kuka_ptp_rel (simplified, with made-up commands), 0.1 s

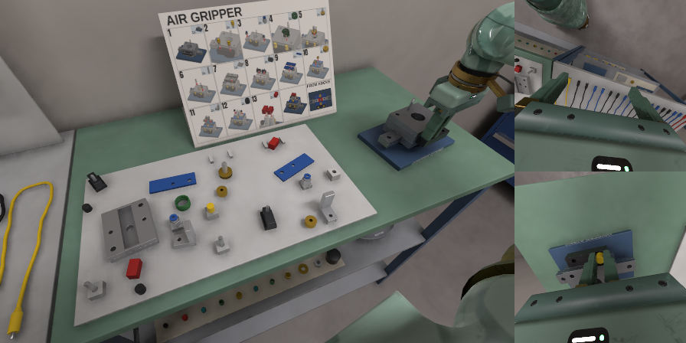R joints 114 98 -104 96 124 -109 33, 361 -593 940, 2 1 -100, 1 100 1, 13. L joints 38 147 -23 130 164 -87 32, 269 410 1124, 0 0 -100, 0 100 0, 110. Torso joints 278. Base. Head -29 49. Camera 161 -38 1310, 58 -31 -75, -48 -88 0

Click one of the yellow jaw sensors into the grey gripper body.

R: PTP_REL {A1 -0.16, A2 -0.22, A3 -0.36, A4 -0.40, A5 -0.38, A6 0.84, A7 -0.60}
R: GRIP(0.0)
L: PTP_REL {A1 -0.20, A2 0.01, A3 0.20, A4 -0.02, A5 0.03, A6 0.06, A7 0.09}
